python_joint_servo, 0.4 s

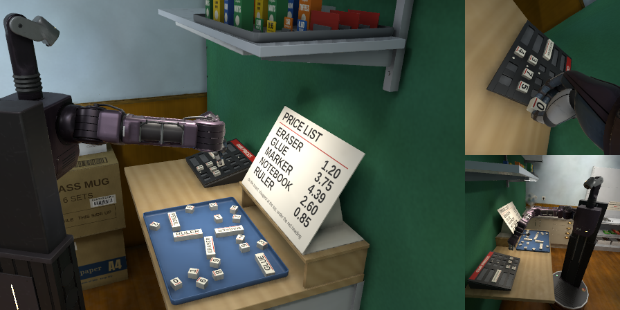R joints 62 79 -74 100 59 -53 12, 482 -426 116, -5 -33 -94, 97 20 -12, 17, tips 12 24 104, 21 53 105, 5 55 105, -8 36 47, -19 35 43. Torso joints 692. Base. Camera -894 -723 758, 90 16 -40, 18 -98 1
arm.servo_j([1.084, 1.382, -1.293, 1.743, 1.022, -0.922, 0.208])
arm.gripper.move(0.017)
arm.move_thumb(0.012, 0.024, 0.104)
arm.move_index(0.021, 0.053, 0.105)
arm.move_middle(0.005, 0.055, 0.105)
arm.move_ring(-0.008, 0.036, 0.047)
arm.move_little(-0.019, 0.035, 0.043)
torso.move(0.692)
base.move(0.000, 0.000, 0.000)

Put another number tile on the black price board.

arm.servo_j([1.123, 1.216, -1.340, 1.433, 1.220, -0.769, -0.301])
arm.gripper.move(0.003)
arm.move_thumb(0.014, 0.039, 0.099)
arm.move_index(0.019, 0.046, 0.103)
arm.move_middle(0.005, 0.049, 0.102)
arm.move_little(-0.018, 0.036, 0.043)
